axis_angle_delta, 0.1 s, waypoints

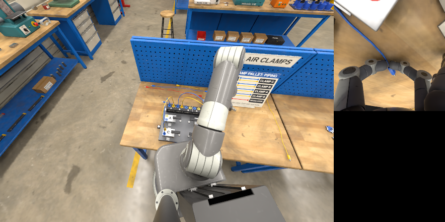R 406 -411 5, -18 -11 -98, 31 -95 5, 1, tips 0 -16 158, 30 125 157, 0 9 161, -30 125 157. Base. Camera 7 144 890, 51 -10 -85, -19 -98 0

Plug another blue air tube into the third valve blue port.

position: 0.0 -0.1 -0.3; rotation: 0.15 -0.74 0.65 0.9; gripper: 0.0; thumb: 0.0 0.5 -0.2; index: 0.0 -0.1 0.1; middle: 0.0 -0.9 -0.5; ring: 0.0 -0.1 0.1
base: 0.0 0.0 0.0
